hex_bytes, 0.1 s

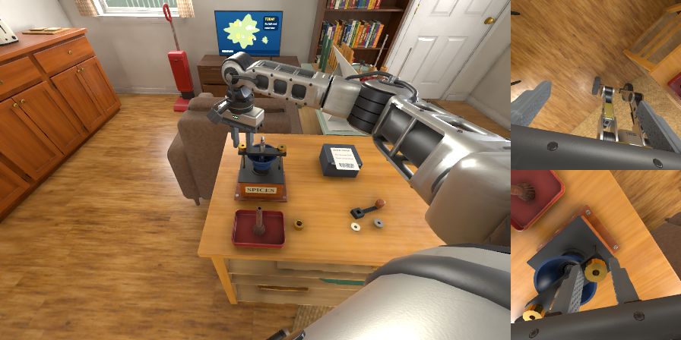R -37 362 456, 0 100 0, -88 0 48, 34. L -426 121 127, 0 100 0, 89 0 45, 110. Base. Head -27 46. Camera 548, 0 72 70, 100 0 0

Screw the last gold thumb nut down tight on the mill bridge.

8008008007FB804525B10800800800800800800000800800800800800
